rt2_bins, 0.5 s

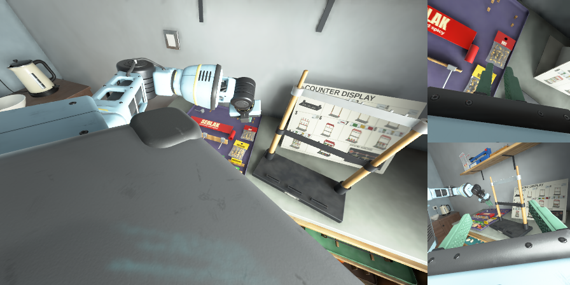R 361 -365 294, 40 90 18, 91 -40 0, 101. L 524 371 159, 48 20 -85, 64 -74 19, 21. Base. Head 50 47. Camera 84 62 576, 43 52 -74, 77 -64 0

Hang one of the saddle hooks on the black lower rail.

0 128 128 128 128 128 128 21 128 128 128 128 128 128 207 123 70 170 128 128
